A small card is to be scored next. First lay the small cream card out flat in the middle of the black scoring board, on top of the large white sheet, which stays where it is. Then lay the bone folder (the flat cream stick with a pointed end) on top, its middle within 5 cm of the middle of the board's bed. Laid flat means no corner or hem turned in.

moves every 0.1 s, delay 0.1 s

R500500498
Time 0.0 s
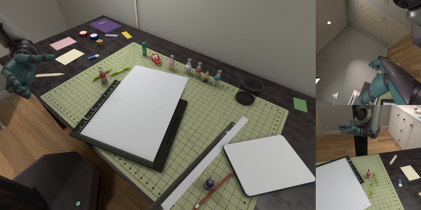C550 R419567338593483468468505405096t515488623i521606624m504606625r487607622l472604602e358493376

Rt500499499i500502499
Rt500492497i500509496m500505498r500503499
Rt498485492i500517490m500512493r500509495l499505497
Rt500480487i500520486m500520486r500516490l499511492
Rt500484488i500517487m500515489r500517488l498517485
Rt499490491i500510490m500510491r500511491
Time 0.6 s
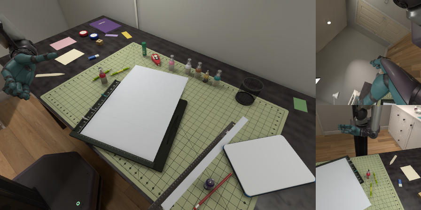C550 R419567337593483468468505405096t514474616i521620617m504618618r487616617l471609599e358493376

Rt500496495m500506495r500507494
R500499499i500502497r500505495l500504495
Rt501501500i500498501m500500501r500502499l500503497
R500500501503500499500t501502502i500497503m500499501
R499501504508499498500t500505504i500495503m500497501r500499501
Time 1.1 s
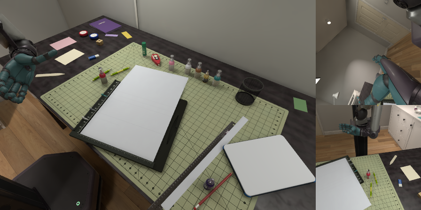C550 R419567338593483468468505405096t515464607i521629607m504630609r487630606l470622587e358493376

R498502510516498496500t500502502i500499501m500498501
R496503515523497494500t500500499i500501499m500500501
R495503520530497492500t500499499m500501500
R494504524535498492500
R493504527538499492500
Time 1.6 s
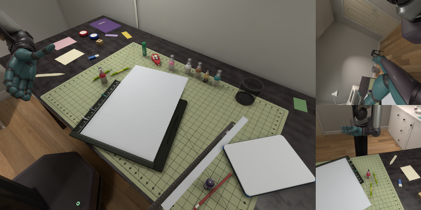C550 R417568342593485466472529409096t515466608i521627609m504628611r487628607l470623585e355488370

R492505529540500493500
R491505530540501494500
R490505531540502495500
R489505533540504496500
R489506535540506496500
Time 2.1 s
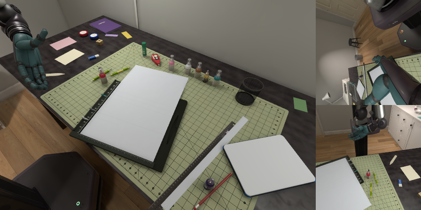C550 R414570354592496460477575439096t515467609i521627609m504628610r487628607l470623585e351479354

R488506537540508497500
R487507539540509499500
R485507541540510500500
R484508543539512501500
R483509545538514502500
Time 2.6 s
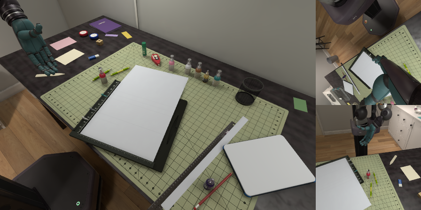C550 R408574370587518454476597492096t515467609i521627609m504628610r487628607l470623585e349475343

R482511547537516503500
R481512550536517504500
R480513551536518505500
R479515553535520506500
R478516554534521508500
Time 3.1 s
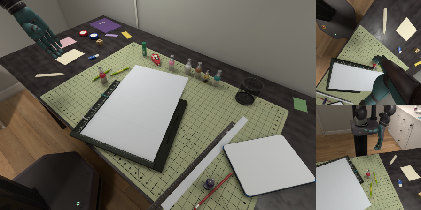C550 R400580390575546452478585548096t515467609i521627609m504628610r487628607l470623585e349475340

R477518556533523509500
R475520557532523510500
R475522558531524511500
R474524558530525511500
R474527558530526512500
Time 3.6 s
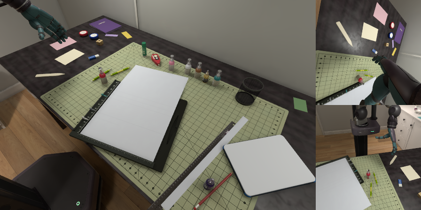C550 R389589414552575460492551586096t515467609i521627609m504628610r487628607l470623585e348477348

R473529558529526513500
R473532558529526513500
R473535557528526514500
R473537555528525513500
R474539552527524513500
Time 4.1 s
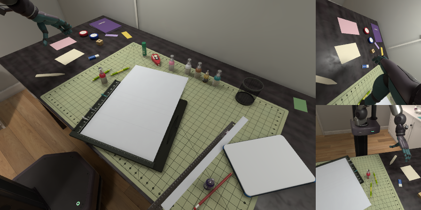C550 R377602440525595481521514597096t515467609i521627609m504628610r487629607l470623585e341484364

R476538548526522512500
R480537542524519511500
R484532533521515509500
R488527525517512507500
R492518516512508505500
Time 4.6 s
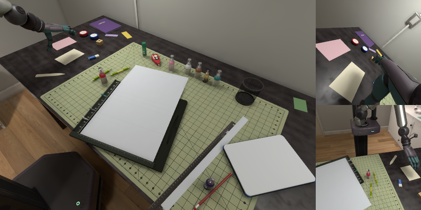C550 R367617461506599511550488586096t515467609i521627609m504628610r487629607l470623585e321503381

R496510508
hold
hold
hold
hold
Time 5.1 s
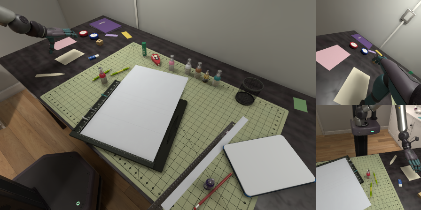C550 R365622465502598521556482581096t515467609i521627609m504628610r487629607l470623585e315511385

hold
R500499498
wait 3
R500506500497500500500
R500514502493500500500
R501525504488500501500
R501530505486500501500
R501533505487500501500
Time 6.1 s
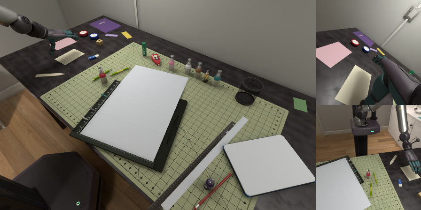C550 R364626466502599514556487582096t515467609i521627609m504628610r487628607l470623585e317512387

R500531503490500501500
R500527501
R501522500
R500514500
hold
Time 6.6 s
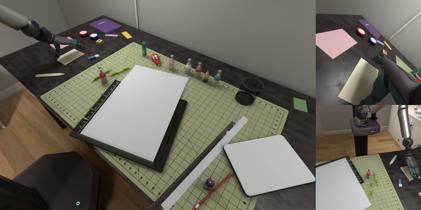C550 R365639467501600501556499583096t515467609i521627609m504628610r487629607l470623585e322519393

hold
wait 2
R500500499
R500502499
R500503499
R500504499
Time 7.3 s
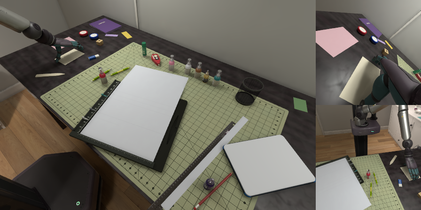C550 R365641467501600501556499583096t515467609i521627609m504628610r487629607l470623585e322521394

R500505499
R500505499
R500505499
R500505498
R500499498
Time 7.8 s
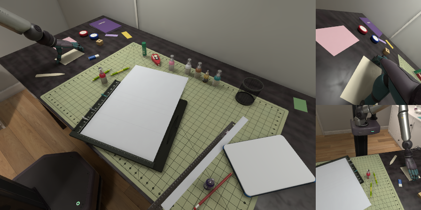C550 R365643467501600501556499583096t515466608i521627609m504628610r487629607l470623585e321523395

Rm500499501
hold
hold
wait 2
R501501499t500506506i500488509m500487509r500488509l502491510
R501502499t500512509
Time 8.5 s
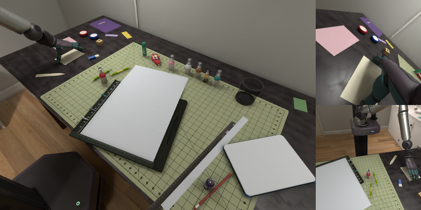C550 R365643467501600501556499583096t515466608i521627609m504628610r487629607l470623585e322523395

Ri500488509m500487510r500488509l502489510
Rt500511507i500487508m500485509r500488507l500489509
Ri500486508m500483509r500488506l500489507
Rt500506505i500484508m500481508r500488504
R498509495t500496496i500488505m500481506r500495503l500497502
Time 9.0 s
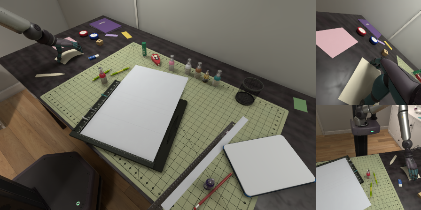C550 R365641468502600503556496583096t515472614i521615620m504621619r487612619l472605602e321523395

Rt500498498i500493503m500492502r500495502
Rt500506502i500491504m501491502r500495501
Rt500512506i500488504m501491502
Rt500514507i500487505m501490503
Rt500512505m500491502
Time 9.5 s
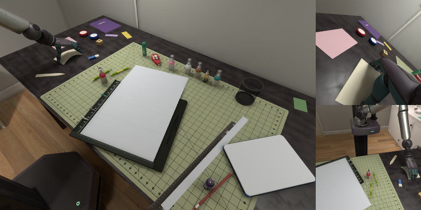C550 R365640468502600504556495582096t515472614i521610622m504616621r487605621l472602604e320523394

R500511496t500510504i500488504m500491503l500499501
R500511496t500509503i500488504m500491503r500497500
R500510495t500508503i500488504m500491503
R499509495t500509503i500488504m500490503r500497500l500499501
R499508495r500497500
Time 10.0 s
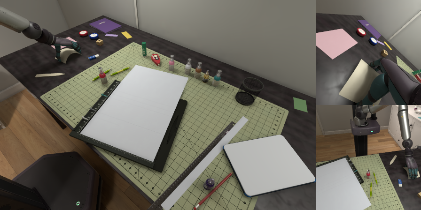C550 R365640468502600503556497583096t515481619i520606624m504613623r487602621l472601604e321522394

R499507495t500508503i500489503m500491503l500498501
R500506496
R500505496t500507502i500490502m500491502r500498500l500499500
R500504496t500508501i500490501m500490501r500497500
R499503496t499508501m500490501l500499500
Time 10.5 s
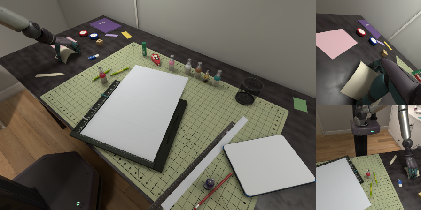C550 R365639468502600503556497583096t516486621i520600626m504609624r487599621l472597606e321521394

R499502496
Rt499506502i500493501m500494501r500498500
R500501497m500494501r500498500l499502499
R500500497r500498500
R500500497t500505501i500494500m500495500r500497500l499502499
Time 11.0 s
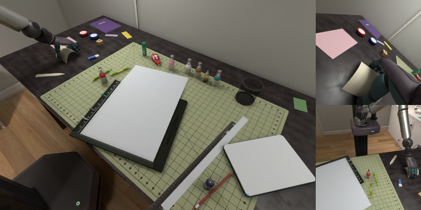C550 R365639468501600502556498583091t515492623i520594626m504602625r487595621l473592608e321520394

R500498498t500509503i500488499m500489500r500491500l499496501
R500493498t500506503i500490499r500491501l499495501
R500485498t500503502m500493500r500492500l499496500
R502476496502500500500r500495500l499499499
R505470492506500499500t500499499l499501498
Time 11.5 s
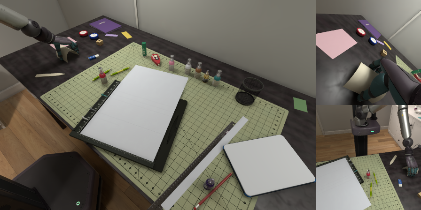C550 R365637467501600501556499583074t515498626i521584625m504590625r487585622l473583611e322518393

R508466489510500499500t500498499
R510467486512500498500r500499500
R509476489509500499500m500499500r500498500l500500499
R505487493
R502495497502500500500
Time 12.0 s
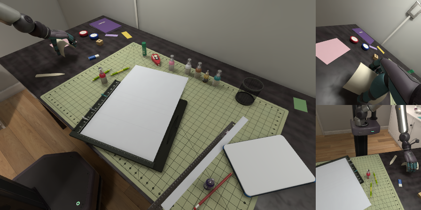C550 R368625464503599513556488582076t515495625i521583625m504589625r487582621l472584609e320510387

hold
hold
hold
R505495493502500499500
R511489486504499498500
R520481477506499496500
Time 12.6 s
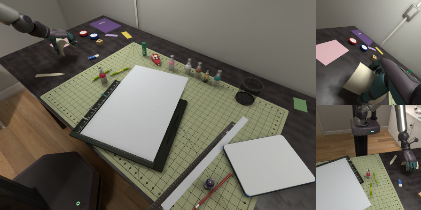C550 R368624463503599515556486582075t515495625i521583625m504588625r487581621l472583609e320509386

R526476470508498496500
R532472463510498495500
R537471457511498494500e509482487
R540472453511499494500e512484489
R542475451510499494500e518486493
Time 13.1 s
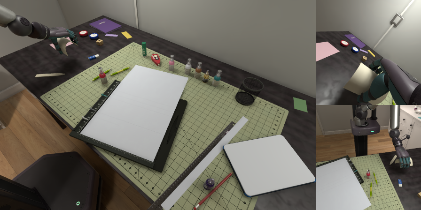C550 R380614452509596526553473581075t515495625i521583625m504588625r487581621l472583609e322502381

R544479451508499494500e525487496
R545483451505498494500e529489498
R545488450500498494500e531491498
R546492450497498494500e532493499
R546496450495498494500e534496501
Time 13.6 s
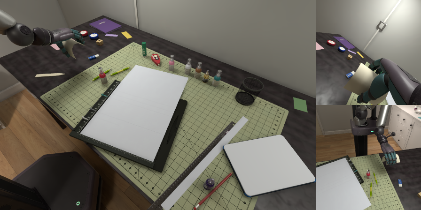C550 R398606432516592536548461578075t515495625i521583625m504588625r487581621l472583609e332497379

R547499450495498494500e536500504
R546500450495498495500e537503506
R546501450495499495500e539506507
R546501449495499495500e540508508
R547502449495499495500e543510507
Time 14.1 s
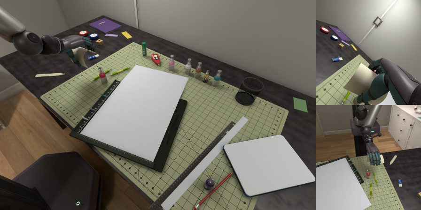C550 R417605412523593530543463582075t515495625i521583625m504588625r487581621l472583609e346496380

R547502449495498495500e544513507
R547502450495498495500e546515505
R546504450494498494500e547518505
R546507450494498494500e549520503
R546510451493498498500e551523500
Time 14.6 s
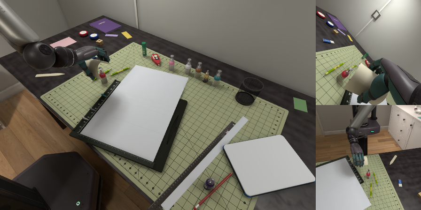C550 R437606392529593524538466586075t515495625i521583625m504588625r487581621l472583609e365502383

R546514451493498502500e554525496
R546518452492498508500e555526492
R545522453492498512500e556529488
R544527456491498515500e555533486
R542530458490498517500e553537485
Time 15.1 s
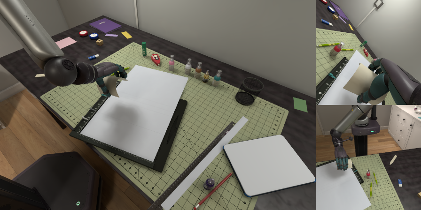C550 R456612372525596515536476590075t515495625i521583625m504588625r487581621l472583609e387512381

R537532463490498517500
R532532468490498516500
R525531475493499511500
R519531481
R511529488
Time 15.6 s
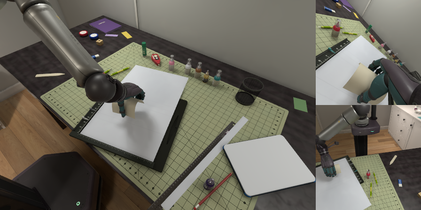C550 R471625357502600502536497593075t515495625i521583625m504588625r487581621l472583609e406527375

R505525493
R502516497
hold
hold
hold
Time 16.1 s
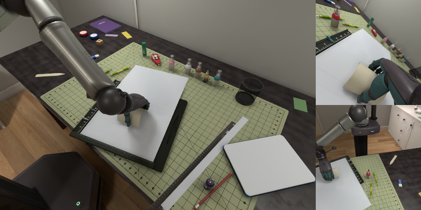C550 R474635354500600501537499593075t515495625i521583625m504588625r487581621l472583609e412534372

R499500500
hold
hold
hold
R498499500
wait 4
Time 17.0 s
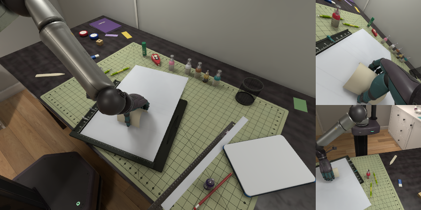C550 R473635354501600501537499593075t515495625i521583625m504588625r487581621l472583609e412534373

Rt500498500i501503500m500503500r500503500l500503500
Rt500491497i501516498m500514498r500517499l499515496
Rt498485494i500529494m500523496r500529496l500522492
Rt498484492i500529491m500525493r500530494l500526487
Rt498487493i500521492r500520494
Rt499494496i500508496r500510496l500510493
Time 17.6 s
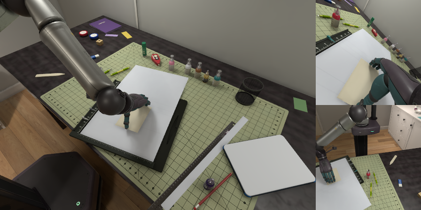C550 R473635354500600501537499593096t514478618i521614619m504614620r487613617l472610598e412534373

Rt502499499
Rt502501500i500499501
R500500500
hold
R499501500i500499500
hold
R499501500
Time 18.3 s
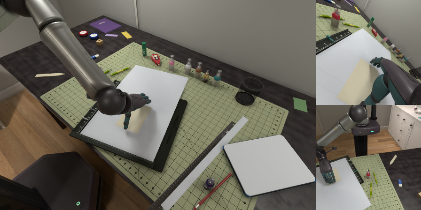C550 R473635354500600501537499593096t515476616i521618617m504618618r487619614l472614595e412534373

hold
R500501500
R499501499
R499496499t500498499i500501499m500502499r500501499l499502498
R499486500
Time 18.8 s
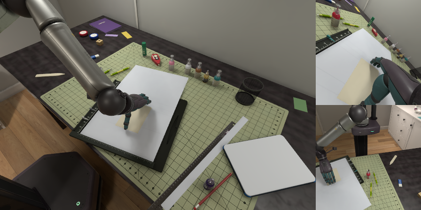C550 R473636354500600501537499593096t515476616i521618617m504618618r487619614l472614595e412534373

R496474501501500497500t500498499i500502499m500502499r500502499l499503497e489484505
R492464503502500493500
R486458505503500488500
R482456508504500485500
R482463507503500486500
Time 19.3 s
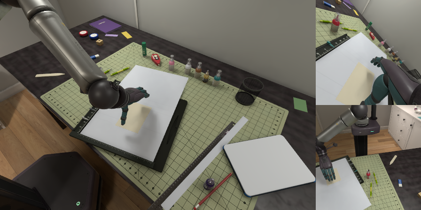C550 R472626355507600503536495593096t515474615i521620616m504620617r487621613l472615594e407527374

R488477505502500490500
Rl500502498
hold
R499499499
hold
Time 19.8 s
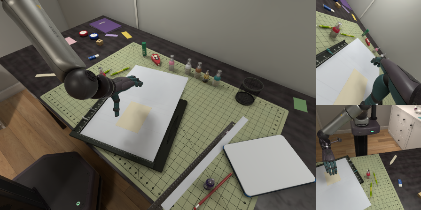C550 R468616357520598506535487593096t515474615i521620616m504620617r487621613l472615594e399518376

hold
Rt500501501i499498501m500493502r500498500
Rt501505504i497494505m500467501r500476505l500495504
Rt501509506i495489507m501435481r501438493l502461512
Rt502511506i495488506m502436461r502427466l506431494
Rt500510505i497491504m501461462r503449450l506435462
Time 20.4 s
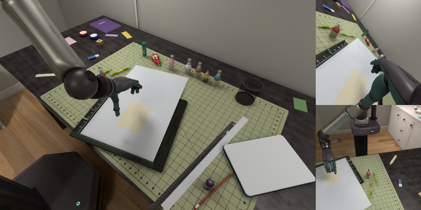C550 R468616357520598506535487593095t516480620i517612621m505567609r488574614l474589607e399518376

Rt499506503m501488478r501483464l502467456
Rr501497484l501493474
Rm500499495r501500495l501500494
R498499500t500507501i500495501l501500496
R491496504501499499500t500514501i500488501r500500498
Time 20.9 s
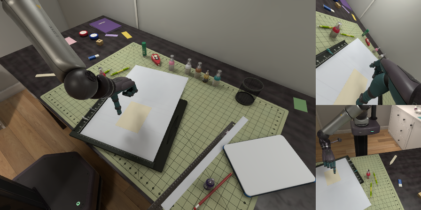C550 R468616357520598506535487593071t515488623i515604624m506544576r490540567l478539563e399518376

R482492509502498498500t500514501i500488500
R470486516503496496500i500492499e476484508
R459482522504495494500i500490488e467479510
R450481526504494493500t499501497i500488482e459475511
R443481530505493493500t500506493i501490484e454472508
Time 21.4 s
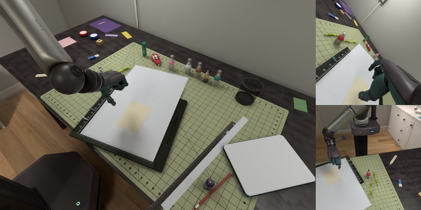C550 R458612363525596510530482594045t516503624i515583619m506544574r490540566l479539560e393513378

R440483532505493493500t501511485i501493493e450472506
R438485533505493494500t501510484i501496499e449473503
R438489533504492498500t500510489i500497500e451476501
R438492533504491502500t499503501i501494499m501500499r500500499l500500499e454478498
R438496533504490504500t500501499i500499500m501500500r500499500e457481496
